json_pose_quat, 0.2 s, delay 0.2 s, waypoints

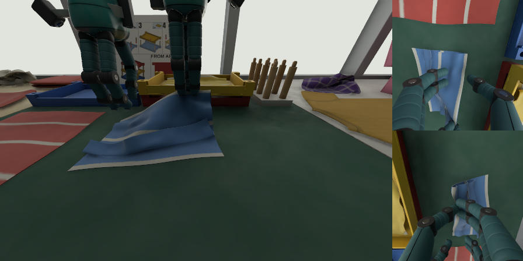R 425 14 88, 0 0 -100, -100 -1 0, 0, tips 0 -5 146, 12 5 147, -12 6 147. L 427 131 69, 0 0 -100, 100 0 0, 34, tips 0 26 146, 12 -25 147, -12 -25 147. Base. Head 0 32. Camera 187 0 143, 85 0 -53, 0 -100 0
{"right": {"position": [0.425, 0.014, 0.088], "rotation": [0.001, -0.712, 0.703, 0.000], "gripper": 0.000, "thumb": [0.000, -0.005, 0.146], "index": [0.012, 0.005, 0.147], "middle": [-0.012, 0.006, 0.147]}, "left": {"position": [0.427, 0.131, 0.069], "rotation": [0.001, 0.706, 0.708, 0.000], "gripper": 0.034, "thumb": [0.000, 0.026, 0.146], "index": [0.012, -0.025, 0.147], "middle": [-0.012, -0.025, 0.147]}, "base": [0.000, 0.000, 0.000], "head": [0.001, 0.558]}

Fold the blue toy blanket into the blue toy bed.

{"right": {"rotation": [0.003, -0.711, 0.703, -0.003], "thumb": [0.000, 0.003, 0.142], "index": [0.012, -0.001, 0.144], "middle": [-0.012, -0.001, 0.144]}, "left": {"position": [0.433, 0.123, 0.061], "gripper": 0.033, "index": [0.012, -0.026, 0.147]}, "head": [-0.006, 0.555]}
